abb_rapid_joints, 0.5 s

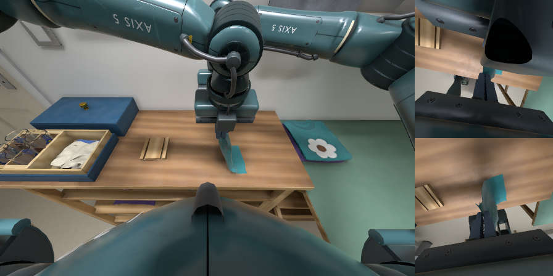R joints 105 18 -92 88 -64 98 72, 415 -33 176, -21 0 -98, 0 -100 0, 4. L joints 122 10 -99 111 -73 78 -83, 349 -33 177, 21 -1 -98, 0 -100 0, 2. Torso joints 321. Base. Head 0 48. Camera 108 0 427, 67 0 -74, 0 -100 0
T_ROB_R: MoveAbsJ [105.5,18.4,-91.9,88.5,-63.8,97.6,71.7], vmax, fine, tool0;
T_ROB_R: g_MoveTo 4.1;
T_ROB_L: MoveAbsJ [122.2,9.9,-98.9,110.7,-73.0,78.1,-82.6], vmax, fine, tool0;
T_ROB_L: g_MoveTo 1.6;
Set_torso [321.3];
Set_base [0.0,0.0,0.0];
Set_head [0.1,48.1];

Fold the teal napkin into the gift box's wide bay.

T_ROB_R: MoveAbsJ [109.7,23.7,-89.3,88.9,-60.5,103.6,69.2], vmax, fine, tool0;
T_ROB_R: g_MoveTo 0.0;
T_ROB_L: MoveAbsJ [125.6,3.5,-94.6,100.1,-67.3,82.9,-85.8], vmax, fine, tool0;
T_ROB_L: g_MoveTo 0.0;
Set_base [0.0,0.1,0.0];
